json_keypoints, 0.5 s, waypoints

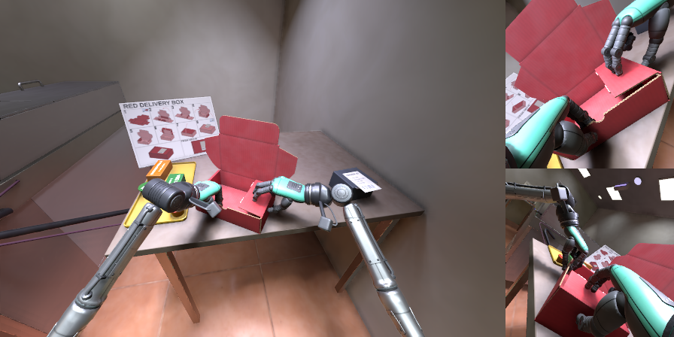R 523 -128 895, 32 49 -81, 43 69 58, 46, tips 15 17 124, 24 77 125, 7 79 126, -10 40 66, -22 39 59. L 547 22 872, 16 -10 -98, -83 52 -19, 0, tips 15 -40 124, 25 -51 126, 6 -52 125, -10 -43 56, -22 -41 51. Base. Head -10 26. Camera 157 -17 1287, 81 -16 -56, -18 -98 3
{"right": {"points": [484.7, -187.0, 992.6, 508.4, -150.6, 876.0, 537.0, -105.5, 914.4], "thumb": [15.5, 16.8, 124.1], "index": [23.6, 76.5, 125.3], "middle": [6.7, 78.7, 125.9], "ring": [-10.1, 40.4, 66.1], "little": [-21.7, 38.7, 59.5]}, "left": {"points": [527.7, 35.0, 989.9, 538.7, 27.7, 870.2, 555.2, 17.2, 874.0], "thumb": [14.7, -40.3, 123.7], "index": [24.5, -51.2, 125.9], "middle": [5.9, -51.7, 124.6], "ring": [-10.3, -42.9, 55.9], "little": [-21.8, -41.5, 51.2]}, "base": [0.0, 0.0, 0.000], "head": [-0.178, 0.448]}

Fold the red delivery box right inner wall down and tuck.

{"right": {"points": [494.6, -175.6, 995.3, 510.4, -150.5, 875.1, 539.1, -105.7, 903.4], "thumb": [15.1, 21.3, 124.0], "index": [23.6, 71.5, 125.3], "middle": [6.2, 74.9, 124.8], "ring": [-10.1, 39.7, 66.0], "little": [-21.2, 38.9, 59.0]}, "left": {"points": [529.3, 35.1, 976.0, 537.9, 29.1, 856.0, 554.9, 18.3, 859.5], "thumb": [21.5, -79.6, 100.6], "index": [16.8, -28.3, 114.0], "middle": [4.5, -33.2, 113.5], "ring": [-10.1, -42.4, 56.0], "little": [-21.2, -40.9, 51.6]}, "head": [-0.175, 0.450]}
